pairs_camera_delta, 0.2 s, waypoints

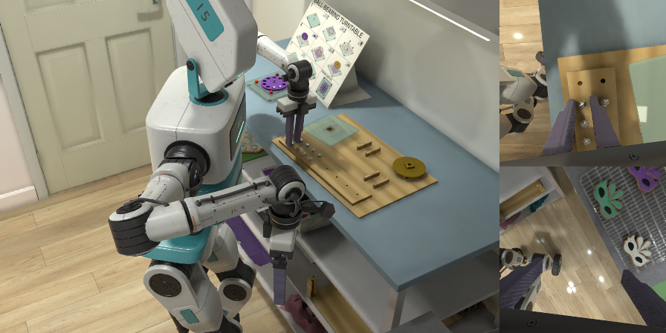R 76 240 1322, 2 79 61, -18 60 -78, 128. L 145 -88 2006, -4 81 59, 83 -30 46, 23. Base. Camera 1194, -2 -79 -61

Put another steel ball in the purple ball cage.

L: position x=+0 y=+3 z=+2
